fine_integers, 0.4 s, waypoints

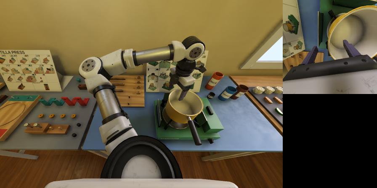R 576 -181 192, -4 -2 -100, -94 -34 4, 84. Base. Head 0 50. Camera 248 0 566, 64 0 -77, 0 -100 0
57645,-18062,19173,25425,-17827,-345,8377,0,0,0,13,8720

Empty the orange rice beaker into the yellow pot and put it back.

57716,-18011,25186,25431,-17843,-324,8377,-8,-2,0,8,8718
